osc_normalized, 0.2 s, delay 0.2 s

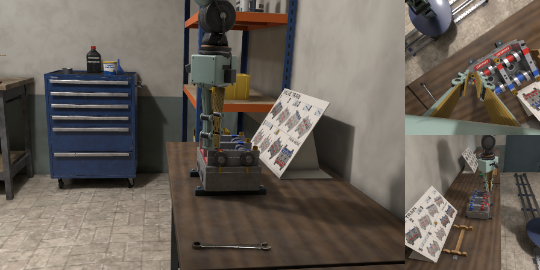R 131 -703 167, 0 0 -100, 76 -64 0, 20. Base. Camera -879 -543 427, 96 -13 -23, -12 -99 3

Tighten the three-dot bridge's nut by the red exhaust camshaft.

[0.000, 0.000, 0.000, 0.000, 0.000, 0.000, 1.00, 0.000, 0.000, 0.000]
